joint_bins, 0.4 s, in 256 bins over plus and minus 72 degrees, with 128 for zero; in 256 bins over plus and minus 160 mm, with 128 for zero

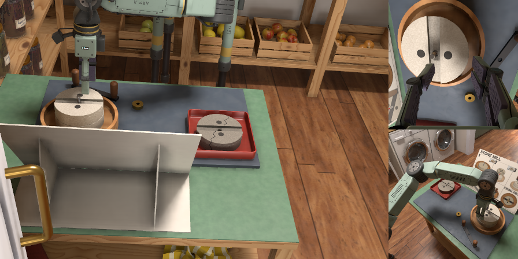R joints -24 112 83 87 72 94 11, 739 -215 135, 9 -2 -100, -97 -24 -8, 62. Torso joints 521. Camera 1773 158 886, -77 -5 -64, -14 99 10

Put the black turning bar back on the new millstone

117 126 115 144 133 125 96 94 128
